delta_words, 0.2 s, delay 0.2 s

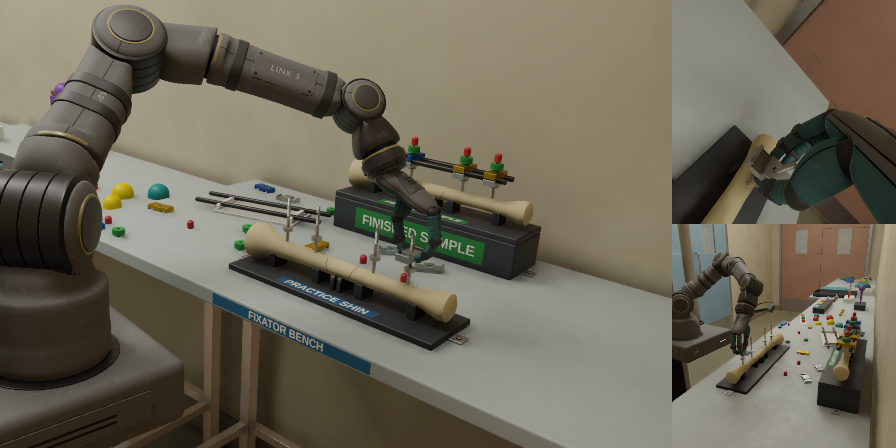R 131 315 876, 0 100 0, 79 0 -62, 18, tips 13 23 104, 20 54 105, 5 54 105. Base. Camera 423, 2 31 95, 100 -7 0

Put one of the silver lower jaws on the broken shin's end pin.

R down 13 close 15t501510497i499496499m500495498
